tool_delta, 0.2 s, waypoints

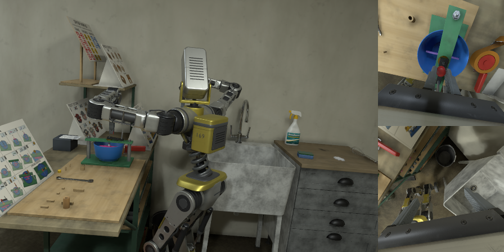R 18 282 1916, 0 100 0, 56 0 83, 110. L -390 388 1580, 0 100 0, -4 0 100, 21. Base. Camera 580, 2 20 98, 100 -9 0

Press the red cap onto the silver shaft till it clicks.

R500500500 L509503504500500500480 B500500500
